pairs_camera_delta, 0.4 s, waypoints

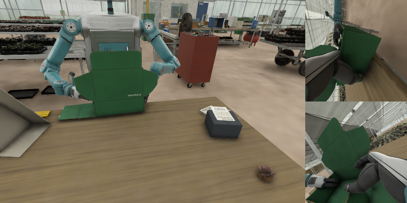R -284 -37 812, 95 10 29, 24 32 -92, 60, tips 18 9 124, 21 84 125, 6 84 125. L -56 11 862, 10 98 -16, 96 -6 26, 5, tips 18 -37 124, 21 -57 124, 4 -58 125. Base. Camera 1287, 3 -87 -49

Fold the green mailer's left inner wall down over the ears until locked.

R: position x=+12 y=+4 z=+4 rotation rx=+0.8 ry=-0.1 rz=+0.1 grip=+1 thumb thumb_x=-3 thumb_y=+0 thumb_z=+0 index index_x=+0 index_y=+0 index_z=+0 middle middle_x=-2 middle_y=+0 middle_z=+0 | L: position x=+1 y=+7 z=+5 rotation rx=-2.5 ry=+0.9 rz=-0.3 grip=-5 thumb thumb_x=-1 thumb_y=-13 thumb_z=-5 index index_x=+0 index_y=+7 index_z=-2 middle middle_x=+0 middle_y=+4 middle_z=-2 | base forward=+0 left=+0 turn_left=+0.0
